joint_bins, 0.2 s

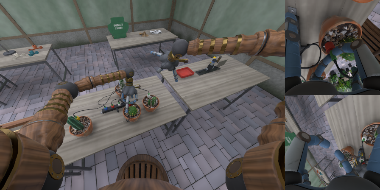R joints 47 108 -97 117 67 -60 -54, 769 -146 438, 59 9 -80, -59 73 -36, 25, tips 0 -22 163, 146 0 157, 0 22 163, -146 0 157. L joints 34 72 -97 88 92 -98 143, 600 134 162, -42 3 -90, -7 -100 0, 7, tips 0 12 162, 125 0 174, -3 -15 162, -116 0 177. Torso joints 447. Base. Camera 114 2 886, 63 2 -77, 3 -100 0

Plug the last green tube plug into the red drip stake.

128 128 128 128 128 128 128 33 128 128 128 128 128 128 128 128 128 128 128 128 128 128 128 129 128 128 128 0 128 144 140 136 128 122 128 107 147 114 128 120 128 128 128 128
